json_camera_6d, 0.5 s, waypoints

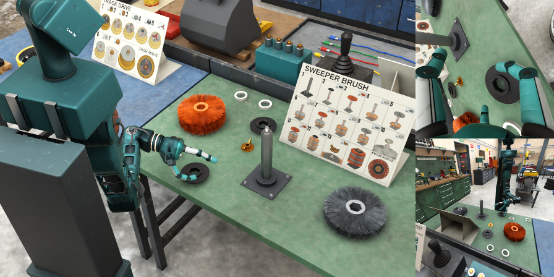R -34 100 1627, 74 55 38, -62 36 69, 129, tips 0 -83 153, 29 16 153, -88 51 143. Base. Camera 1217, -7 -74 -66
{"arm": {"position": [-0.034, 0.100, 1.627], "rotation": [-0.248, 0.752, -0.611, -0.623, 0.359, 0.695], "gripper": 0.129, "thumb": [0.000, -0.083, 0.153], "index": [0.029, 0.016, 0.153], "middle": [-0.088, 0.051, 0.143]}, "base": [0.000, 0.000, 0.000]}

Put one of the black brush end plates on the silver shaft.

{"arm": {"position": [-0.035, 0.121, 1.637], "rotation": [-0.248, 0.752, -0.611, -0.623, 0.359, 0.695], "gripper": 0.133, "thumb": [0.000, -0.085, 0.152], "index": [0.028, 0.016, 0.153], "middle": [-0.092, 0.054, 0.141]}, "base": [0.000, 0.000, 0.000]}
